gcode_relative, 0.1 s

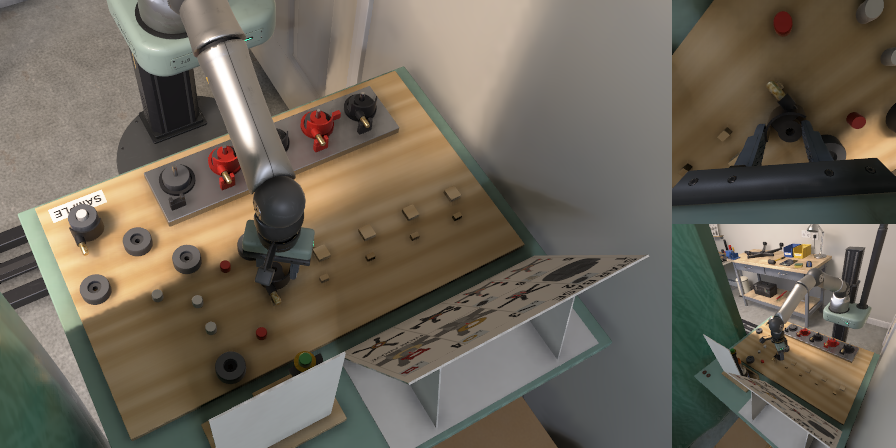R 702 -87 827, 0 0 -100, -59 -80 0, 43. Camera 1214 -358 1988, -41 30 -86, 49 87 7

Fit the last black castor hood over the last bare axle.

G91 G1 X-0.3 Y0.1 Z9.9 A0.0 B0.0 C0.0 S30.6
